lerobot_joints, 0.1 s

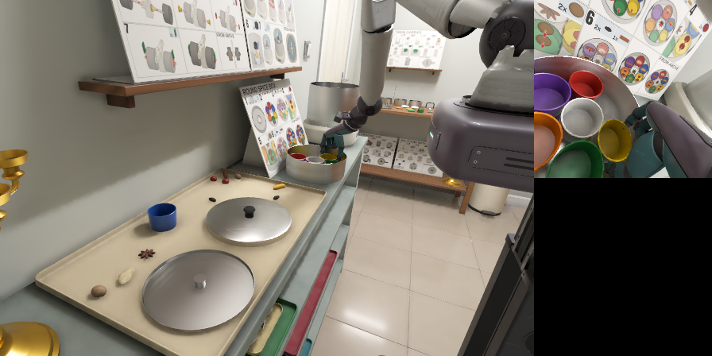R joints 39 68 -22 93 -57 -33 51, 418 -417 44, 0 0 -100, 87 -49 0, 36, tips 16 12 124, 15 81 125, 6 45 63, -10 43 56, -22 42 51. Torso joints 863. Base. Camera 199 620 400, 38 -84 -40, -90 -43 4
{"j1.pos": 39.3, "j2.pos": 68.1, "j3.pos": -21.9, "j4.pos": 92.7, "j5.pos": -57.4, "j6.pos": -32.7, "j7.pos": 51.0, "grip.pos": 37, "thumb_x.pos": 15.8, "thumb_y.pos": 12.2, "thumb_z.pos": 124.5, "index_x.pos": 14.8, "index_y.pos": 81.3, "index_z.pos": 125.4, "middle_x.pos": 6.4, "middle_y.pos": 44.8, "middle_z.pos": 63.0, "ring_x.pos": -10.0, "ring_y.pos": 42.6, "ring_z.pos": 56.1, "little_x.pos": -21.8, "little_y.pos": 41.5, "little_z.pos": 51.4, "t1.pos": 863.5, "forward.pos": 0.0, "left.pos": 0.0, "turn_left.pos": 0.0}

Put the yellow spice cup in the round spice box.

{"j1.pos": 39.3, "j2.pos": 68.1, "j3.pos": -21.9, "j4.pos": 92.7, "j5.pos": -57.4, "j6.pos": -32.7, "j7.pos": 51.0, "grip.pos": 42, "thumb_x.pos": 14.8, "thumb_y.pos": 8.2, "thumb_z.pos": 124.4, "index_x.pos": 14.8, "index_y.pos": 85.4, "index_z.pos": 125.3, "middle_x.pos": 6.4, "middle_y.pos": 44.8, "middle_z.pos": 62.9, "ring_x.pos": -10.5, "ring_y.pos": 42.2, "ring_z.pos": 56.4, "little_x.pos": -21.1, "little_y.pos": 40.7, "little_z.pos": 52.2, "t1.pos": 863.5, "forward.pos": -0.1, "left.pos": -0.1, "turn_left.pos": 0.0}
